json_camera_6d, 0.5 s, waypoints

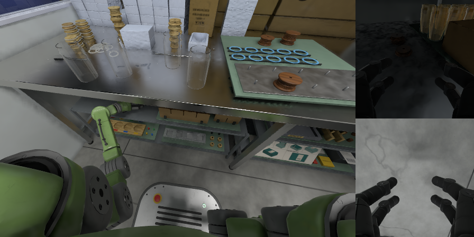R 504 537 593, 0 62 79, 5 -79 62, 57, tips 18 -37 147, 18 37 147, -18 37 147, -18 -37 147. L -272 -129 811, 51 -42 75, 84 42 -33, 75, tips 18 46 146, 18 -45 147, -18 -45 147, -18 45 147. Base. Camera 1037, 0 -61 -79
{"right": {"position": [0.504, 0.537, 0.593], "rotation": [-0.999, -0.044, 0.031, 0.054, -0.786, 0.615], "gripper": 0.057, "thumb": [0.018, -0.037, 0.147], "index": [0.018, 0.037, 0.147], "middle": [-0.018, 0.037, 0.147], "ring": [-0.018, -0.037, 0.147]}, "left": {"position": [-0.272, -0.129, 0.811], "rotation": [0.177, -0.804, -0.568, 0.844, 0.421, -0.332], "gripper": 0.075, "thumb": [0.018, 0.046, 0.146], "index": [0.018, -0.045, 0.147], "middle": [-0.018, -0.045, 0.147], "ring": [-0.018, 0.045, 0.147]}, "base": [0.000, 0.000, 0.000]}

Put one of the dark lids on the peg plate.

{"right": {"position": [0.504, 0.537, 0.594], "rotation": [-0.999, -0.044, 0.031, 0.054, -0.786, 0.616], "gripper": 0.057, "thumb": [0.018, -0.036, 0.146], "index": [0.018, 0.037, 0.147], "middle": [-0.018, 0.037, 0.147], "ring": [-0.018, -0.037, 0.147]}, "left": {"position": [-0.272, -0.129, 0.812], "rotation": [0.177, -0.804, -0.568, 0.844, 0.421, -0.332], "gripper": 0.075, "thumb": [0.018, 0.046, 0.146], "index": [0.018, -0.045, 0.147], "middle": [-0.018, -0.045, 0.147], "ring": [-0.018, 0.045, 0.147]}, "base": [0.091, 0.002, 0.002]}
